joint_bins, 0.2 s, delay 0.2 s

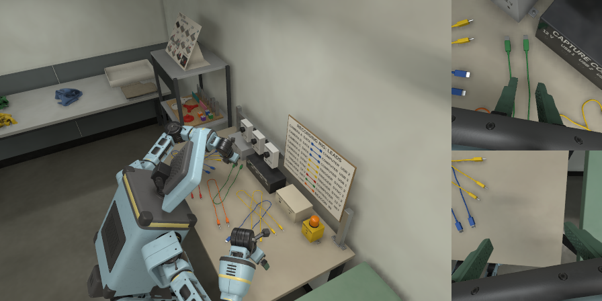R joints 133 89 -66 132 103 -97 31, 385 -374 195, 33 9 -94, 26 -97 0, 110. L joints 144 40 -104 99 79 -87 84, 608 253 127, 36 24 -90, 45 -89 -6, 29. Torso joints 304. Base. Camera 12 -962 1310, 32 71 -63, 89 -44 -4

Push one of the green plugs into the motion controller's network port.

128 128 128 128 128 128 128 255 119 122 121 116 104 131 150 67 128 128 128 128
